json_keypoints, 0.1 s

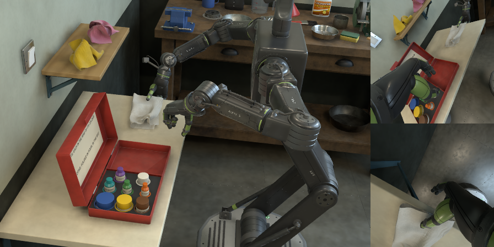R 526 -221 803, 25 88 -41, 5 -43 -90, 90, tips 15 -7 124, 24 98 126, 6 98 126, -10 40 66, -21 39 60. L 340 336 1054, 8 -6 -100, -78 62 -10, 40, tips 15 -19 124, 24 -74 125, 6 -75 125, -10 -40 66, -22 -39 60. Base. Camera 212 1746 1965, 6 -84 -53, -99 -10 5
{"right": {"points": [496.7, -326.3, 851.6, 523.9, -197.2, 852.2, 529.1, -244.5, 753.2], "thumb": [15.2, -6.5, 124.2], "index": [23.8, 98.4, 125.7], "middle": [6.4, 98.3, 125.6], "ring": [-9.7, 40.0, 66.1], "little": [-21.0, 38.9, 59.5]}, "left": {"points": [330.5, 343.3, 1173.4, 316.3, 354.8, 1051.1, 362.9, 317.6, 1056.9], "thumb": [15.2, -19.5, 124.2], "index": [23.5, -74.2, 125.4], "middle": [6.1, -74.5, 125.0], "ring": [-9.8, -40.4, 66.5], "little": [-21.6, -38.8, 59.9]}, "base": [0.0, 0.0, 0.000]}

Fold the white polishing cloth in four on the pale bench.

{"right": {"points": [497.3, -331.1, 851.9, 525.0, -205.2, 845.4, 529.3, -246.3, 760.1], "thumb": [14.5, -2.3, 125.1], "index": [23.8, 98.3, 125.7], "middle": [6.3, 98.5, 125.6], "ring": [-9.8, 39.6, 65.7], "little": [-20.8, 38.8, 59.5]}, "left": {"points": [330.8, 343.3, 1173.4, 316.6, 354.7, 1051.1, 363.1, 317.4, 1056.9], "thumb": [15.3, -19.3, 124.2], "index": [23.3, -73.6, 125.4], "middle": [5.8, -73.8, 125.0], "ring": [-9.8, -40.4, 66.6], "little": [-21.4, -38.8, 60.0]}, "base": [0.1, 0.2, 0.000]}
